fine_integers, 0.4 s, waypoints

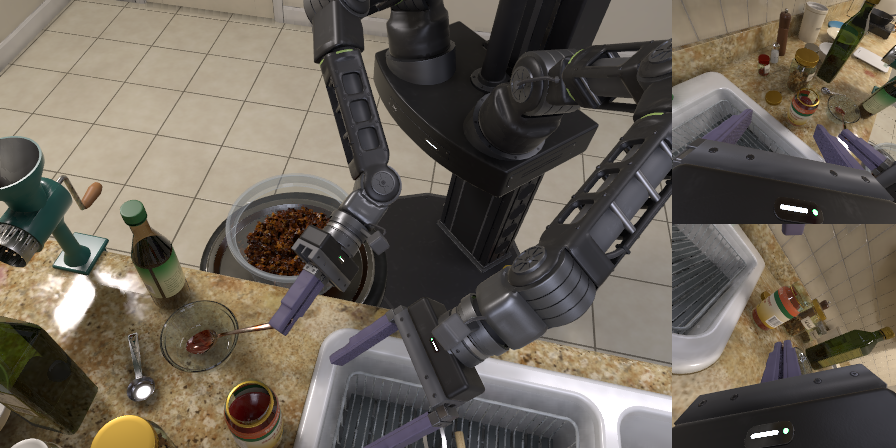R 664 302 81, 89 36 -30, 38 -20 90, 3. L 652 484 172, 74 -19 -64, -25 -97 0, 105. Camera 794 661 810, -32 -52 -79, -85 53 0
66417,30174,8076,15194,15879,14757,283,65218,48445,17217,27327,-3446,12712,10531

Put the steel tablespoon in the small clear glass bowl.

66422,30173,7876,15208,15773,14734,0,65263,48405,17297,27325,-3446,12714,10531
